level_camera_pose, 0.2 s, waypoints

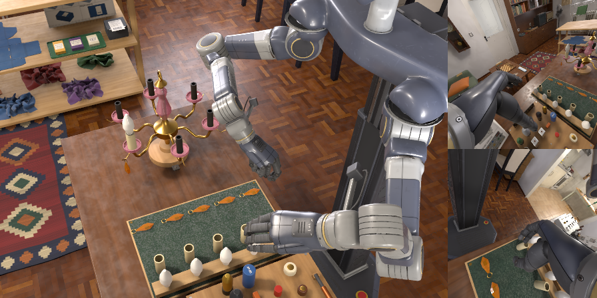R 118 1055 935, 0 100 1, 86 0 -51, 40, tips 15 19 124, 24 74 125, 6 74 125, -10 40 66, -21 39 60. L 112 785 538, -12 91 40, 98 16 -6, 96, tips 15 12 123, 21 -106 124, 4 -106 125, -13 -107 122, -28 -104 102. Base. Camera 1217, 0 72 70, 100 0 0
R530764484500600501586500449040t500500500i500500500m500500500r500500500l500500500 L528696384488591540598516494096t500500500i500500500m500500500r500500500l500500500 B500500500

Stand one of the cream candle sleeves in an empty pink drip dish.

R533771473500600500590500457040i500501500 L528696384487591540598516494096
